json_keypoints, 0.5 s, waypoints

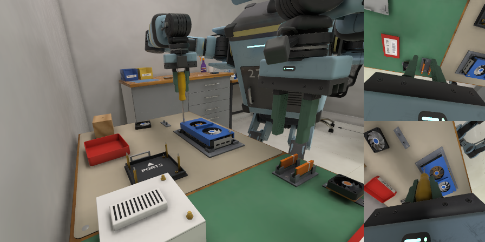R 424 -215 176, -1 -1 -100, -80 60 0, 27. L 578 177 146, 0 -1 -100, -35 -94 1, 33. Base. Camera 912 239 274, -69 -65 -32, -67 74 -6
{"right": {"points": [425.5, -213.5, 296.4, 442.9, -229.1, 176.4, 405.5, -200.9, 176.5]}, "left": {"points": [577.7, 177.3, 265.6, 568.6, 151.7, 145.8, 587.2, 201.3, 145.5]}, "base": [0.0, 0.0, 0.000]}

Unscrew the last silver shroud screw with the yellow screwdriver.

{"right": {"points": [426.1, -214.3, 302.5, 429.4, -223.7, 182.5, 419.2, -206.5, 182.5]}, "left": {"points": [577.9, 177.2, 265.9, 568.8, 151.6, 146.0, 587.5, 201.2, 145.7]}, "base": [-0.1, 0.0, 0.000]}
